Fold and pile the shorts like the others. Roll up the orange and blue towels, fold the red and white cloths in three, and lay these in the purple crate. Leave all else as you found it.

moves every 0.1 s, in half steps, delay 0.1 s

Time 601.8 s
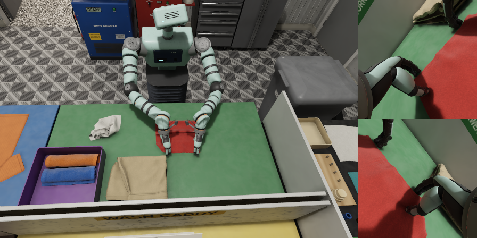C555 R494785397500600499517499402041t513512604i518566605m504566605e437742473 L536785399500600499504501600041t512488605i518434605m503434605e569749489

Rm500499500 Lt500497500m500501500
R500504500496500498500t500507500i500497500m500498500 L500504500497500501500t501493500i500504500m500502500
Rt500512499i500494499m500497500 Lt500495500i500503500m500503500
R498504499t501513499i500493499 Lm500501500
Rt501511498i500494499m500496499 Lt501492499i500504500m500503500
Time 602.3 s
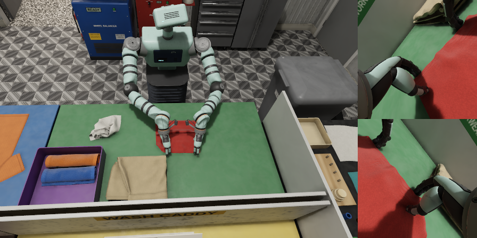C555 R494785397501600498517498402034t512516604i518561605m504564605e436742473 L536785399500600498504502600036t512486605i518438605m503437605e570750489

Rt501508499i500495499m500495499 Lt501488498i500506499m500504499
Ri500496499 Lt501488498i500506499m500504499
Rt500504500i500497500m500496500 Lt501491498i500505499m500504499
Rt500503500i500497500 L499504502498500499500t500494499i500504499m500504500
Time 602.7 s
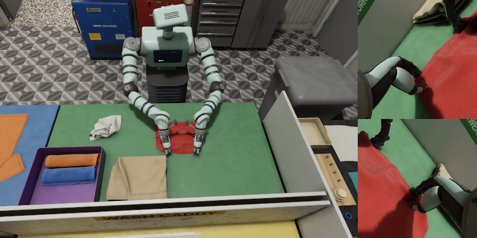C555 R494785396501600498517498402017t513527602i518555604m504559604e436742473 L536785399500600498504502600022t513477603i518443604m503441604e570750489

Rm500497500 L499502502i500504500
Rt500500501 L499502502t500497500m500503500
Rt500498501i500500501 Lt500497500i500503500m500503500
Rt500497501i500502501m500500501 L499502502t500498500
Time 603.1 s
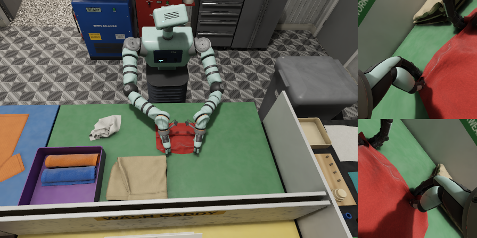C555 R494785396501600497517497402012t513529602i518552604m504555604e436742473 L536785398500600497504503600013t513471602i518448604m503445604e570750489

Rt499494502i500503501 Lt500498500i500502500m500503500
R499502502t500498501i500501500
R499502502497500501500t500503499i500497499m500499499 Lt500498500i500502500
Rt500506499i500494499m500497499 L499502502498500499500t500496499i500503499m500502499
Li500503499
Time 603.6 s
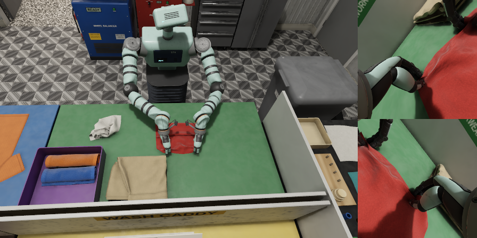C555 R494785396501600497517497402012t513529603i518553605m504555605e436742473 L536785398500600497504503600008t513469602i518450604m503448604e570750489

Lt501496499i499503499
Rt500503499i499497499m500498500 Lm500502500
Rt500504499i499496499
Rm500498500 Li500502500
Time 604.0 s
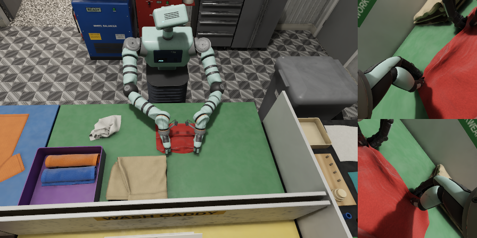C555 R494785396501600496517496402005t513534602i518549604m504552604e436742473 L536785398500600496504504600003t513467602i517452603m503450604e570750490

hold
R497502501i500496499 Lt500498500i500502500m500501500
Rt500504499m500499500 L499502502i500502500
L499502502500500500500t500497500i500503500m500502500
Rm500498500
Ri500496499 Lt500496499i500503499m500502500
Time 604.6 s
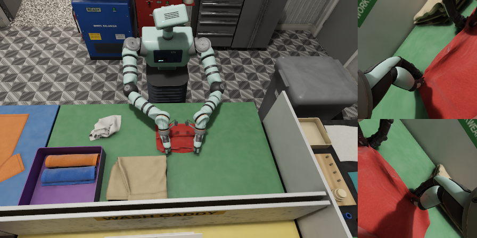C555 R494785396501600496517496402002t514535602i517548604m504551604e436742473 L536785398500600496504504600002t513466602i517453604m503451604e570750490

Ri500495499m500498499 Lt501495499i500504499m500503500
Rt500505499 Lm500503499
R499502502 Li500505499
Ri500495498 Lt500494498
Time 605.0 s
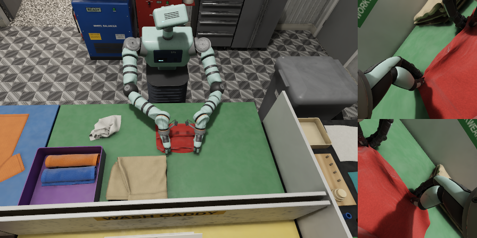C555 R494785396501600496517496402001t514535603i517548605m504549604e436742473 L536785398500600496504504600001t513466603i518453605m503453604e570750490

Rm500498500 Lm501503499
Li500505498
Rt500505498
Ri500494498
hold
R499500502t500506498 L499502502
R499494502502500501500 L501494503504500500500
R497484501504500500500 L500486504506500501500
R498474504507500499500 L499476506506500501500
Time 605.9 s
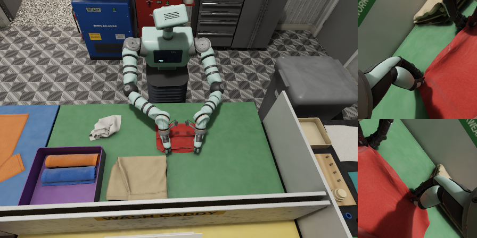C555 R494785396500600497517497402000t514535603i518547605m504548605e436742473 L536785398500600498504502600000t514466603i518454604m504453604e570750489

R498468510509500500500 L498468510507500499500
R497466512508500502500 L499466513509500500500
R496466514508500502500 L500466513509500500500
R498468519 L500468518
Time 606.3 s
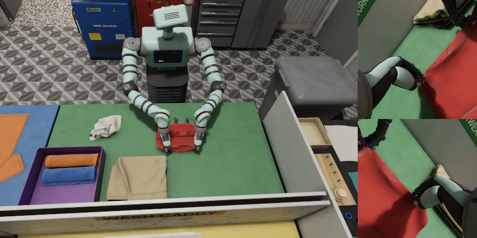C555 R494779397500600503517503402000t514535603i518547605m504548604e436739472 L536779400500600503504497600000t514466603i518454604m504454604e570747488

R498470523 L498470523
R497470530 L497470530
R495472533497500501500 L497472534497500501500
R497476534496500500500 L497476534496500500500
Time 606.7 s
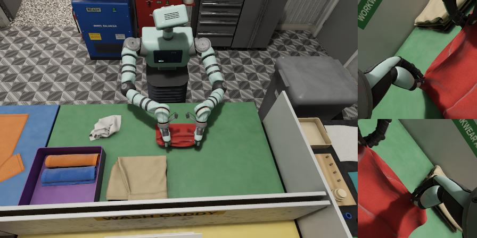C555 R493773402500600504517504402000t514535603i518547605m504548604e433738471 L536773405500600504504496600000t514466603i518454604m504454604e572746489

R497480534494500499500 L497480534494500499500
R497484534492500498500 L497484534492500498500
R497486534489500499500 L497486534489500499500
R498490532489500499500e479506503 L498488532489500499500
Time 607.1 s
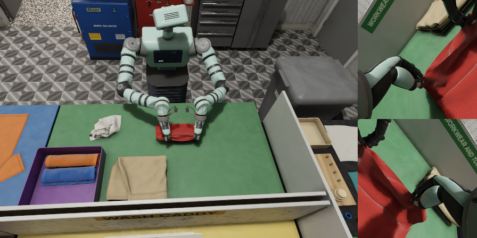C555 R493769409500600498517498402000t514535603i518547605m504548604e427740472 L535769412501600498504502600000t514466603i518454604m504454604e578749492

R497490530491500500500 L497490530491500500500
R498492528493500501500 L498492528493500501500
R497496525494500499500 L498494523494500499500
R498496514 L498496514
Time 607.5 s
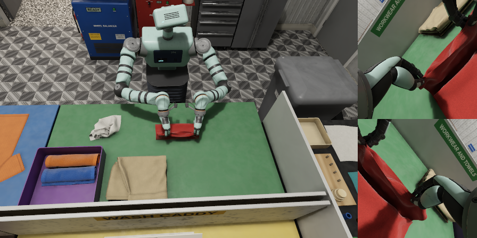C555 R493768415500600491517491402000t514535603i518547605m504548604e422741473 L535767418500600491504509600000t514466603i518454604m504454604e583752496

R499496506498500499500
hold
R499498502
hold
hold
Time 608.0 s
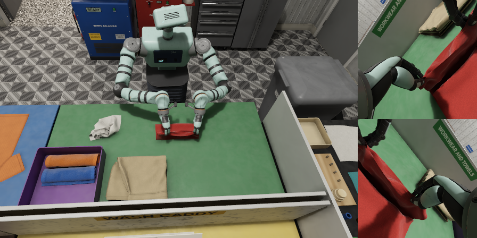C555 R493768416501599489517489402000t514535603i518547605m504548604e421742473 L535767418501600490504510599000t514466603i518454604m504454604e583752497

R499498513496500500500 L499498511496500500500
R499498522492500498500 L499500522491500500500
R497500525489500499500 L498502528489500499500
R497504530487500500500 L497502530487500499500e519514520
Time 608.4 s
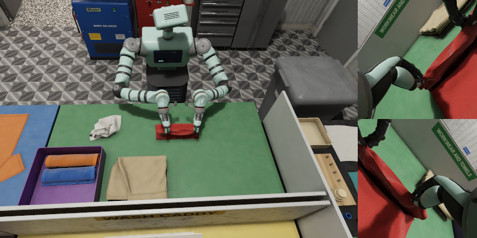C555 R492768418502599485517485403000t514535603i518547605m504548604e420744474 L535768421501599486504514599000t514466603i518454604m504454604e585754499

R496506531487500500500 L496506531485500499500
R498508532485500499500 L498508532485500499500
R497512534483500499500 L498512532483500499500
R497516534483500499500 L497516534483500499500
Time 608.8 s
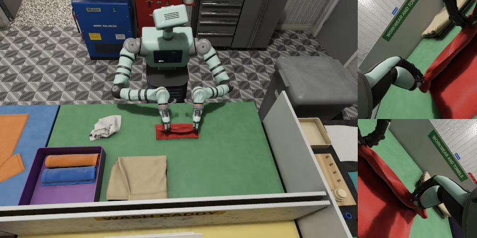C555 R492770424502597474517474405000t514535603i518547605m504548604e416748476 L534770427502597474504526597000t514466603i518454605m504453604e589758504

R496520531483500499500 L498518532483500499500
R497522530483500499500e489520515 L497522530483500499500
R499524526485500499500 L496524527485500499500
R498524523487500500500 L498524523485500499500
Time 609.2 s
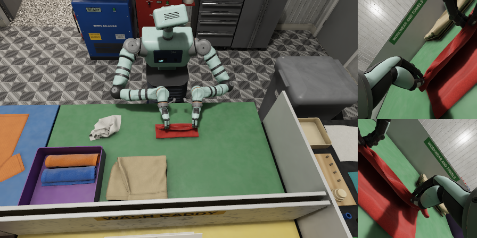C555 R492775430503592462517462409000t514535603i518547605m504548604e413754479 L534774433503592462504538592000t513466603i518453605m504453604e592764512

R499524522487500500500 L500524520487500499500
R499522517487500499500 L499522517487500499500
R498520514489500499500 L498518514489500499500
R499514513491500500500 L497514512491500500500
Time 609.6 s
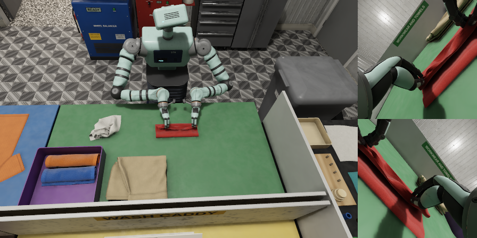C555 R491780434503588453516453413000t514535603i518547605m504548604e412759483 L534780437503588453504547588000t513466603i518453605m504453604e593769519

R498508508 L499508506
hold
L499498502
hold
Lt500494498
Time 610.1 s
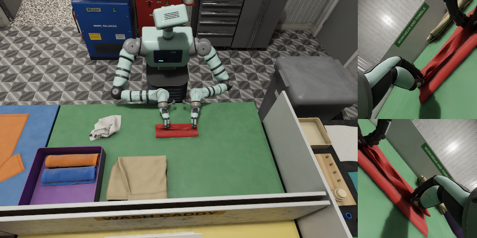C555 R491782435503587450517451415000t514535603i518547605m504548604e411761484 L534782438503587450504550587000t513466603i518453605m504453605e593770522

R498496504503500499500t499503499i499496499 L498496504503502499500t500496499i499503499m500501500
R497496505504498500500t499496501i500501500m500502500 L499496506505502498500t499502500i500498500m499497500
R498496508506498501500t499491502i500505501m500505501 L498496508507502499500t499508501i500494500m499494500
R498494508505498503500m500504501 L498494508t499507502i500495501m500496501
